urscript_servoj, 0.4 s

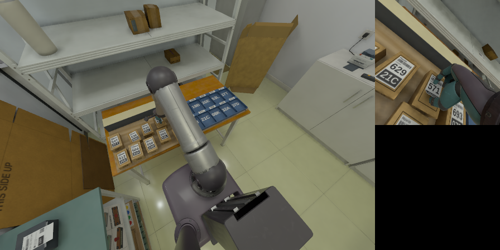R joints -6 57 -3 97 -9 -11 11, 620 43 831, 0 0 -100, 100 5 0, 23, tips 13 15 124, 21 63 126, 6 44 74, -10 40 66, -22 39 59. Torso joints 745. Base. Camera 5 121 1619, 49 -27 -83, -47 -88 0
servoj([-0.0964, 0.9874, -0.0605, 1.7008, -0.1556, -0.1970, 0.1936])
rq_move(193)
set_thumb([0.013, 0.015, 0.124])
set_index([0.021, 0.063, 0.126])
set_middle([0.006, 0.044, 0.074])
set_ring([-0.010, 0.040, 0.066])
set_little([-0.022, 0.039, 0.059])
set_torso([0.745])
set_base([0.000, 0.000, 0.0000])

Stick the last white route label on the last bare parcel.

servoj([-0.0463, 1.0008, 0.0054, 1.5996, -0.1854, 0.0345, 0.1883])
rq_move(255)
set_thumb([0.018, 0.042, 0.123])
set_index([0.021, 0.065, 0.126])
set_ring([-0.010, 0.040, 0.065])
set_little([-0.021, 0.039, 0.059])
